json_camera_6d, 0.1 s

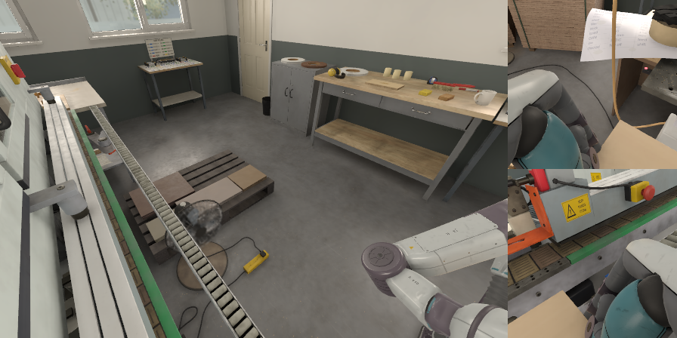R 390 555 194, -9 99 -6, -98 -8 16, 0, tips 30 55 100, 25 66 155, 9 54 93. L 686 764 -94, -45 64 62, -4 -71 70, 0, tips 30 -55 100, 25 -64 155, 9 -55 93. Base. Camera 1518, -2 -79 -61
{"right": {"position": [0.390, 0.555, 0.194], "rotation": [-0.149, -0.076, -0.986, -0.984, -0.083, 0.155], "gripper": 0.000, "thumb": [0.030, 0.055, 0.100], "index": [0.025, 0.066, 0.155], "middle": [0.009, 0.054, 0.093]}, "left": {"position": [0.686, 0.764, -0.094], "rotation": [-0.890, -0.291, -0.350, -0.043, -0.711, 0.702], "gripper": 0.000, "thumb": [0.030, -0.055, 0.100], "index": [0.025, -0.064, 0.155], "middle": [0.009, -0.055, 0.093]}, "base": [0.000, 0.000, 0.000]}

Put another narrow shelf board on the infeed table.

{"right": {"position": [0.357, 0.581, 0.160], "rotation": [-0.131, -0.085, -0.988, -0.989, -0.061, 0.136], "gripper": 0.000, "thumb": [0.030, 0.055, 0.100], "index": [0.032, 0.028, 0.136], "middle": [0.009, 0.054, 0.093]}, "left": {"position": [0.629, 0.777, -0.107], "rotation": [-0.888, -0.312, -0.338, -0.012, -0.719, 0.695], "gripper": 0.000, "thumb": [0.030, -0.055, 0.100], "index": [0.032, -0.026, 0.134], "middle": [0.009, -0.055, 0.093]}, "base": [0.000, 0.000, 0.000]}
